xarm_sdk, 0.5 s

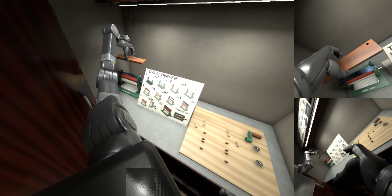R 197 -20 182, -28 96 6, 96 27 3, 96, tips 15 -12 123, 21 106 124, 4 106 125, -13 107 122, -28 104 102. L 265 837 316, 11 7 -99, -84 -52 -13, 44, tips 14 -17 124, 23 -76 126, 6 -76 125, -10 -42 56, -22 -42 51. Base. Head 63 41. Camera 26 79 589, 34 67 -66, 89 -45 0
right.set_servo_cartesian([196.7, -20.5, 181.8, 29.1, -86.1, -103.1])
right.set_gripper_position(850)
right.move_thumb(15.0, -12.0, 123.1)
right.move_index(21.1, 105.7, 124.2)
right.move_middle(4.0, 106.3, 125.3)
right.move_ring(-12.5, 106.7, 121.6)
right.move_little(-28.1, 104.4, 102.2)
left.set_servo_cartesian([265.5, 837.0, 316.3, -172.4, -0.1, -58.5])
left.set_gripper_position(387)
left.move_thumb(14.4, -17.4, 124.3)
left.move_index(23.1, -76.2, 125.5)
left.move_middle(5.7, -76.2, 125.1)
left.move_ring(-10.4, -42.0, 56.2)
left.move_little(-22.0, -41.6, 50.9)
base.move(0.0, 0.0, 0.0)
head.move(63.0, 41.3)

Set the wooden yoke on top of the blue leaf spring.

right.set_servo_cartesian([196.9, -20.6, 181.8, 29.5, -86.1, -103.5])
left.set_servo_cartesian([247.9, 861.8, 246.7, -180.1, 0.3, -60.5])
left.set_gripper_position(255)
left.move_thumb(17.2, -52.5, 113.4)
left.move_index(21.5, -56.6, 121.3)
left.move_middle(5.4, -58.6, 119.9)
left.move_ring(-10.6, -42.2, 56.0)
left.move_little(-21.4, -41.8, 51.4)
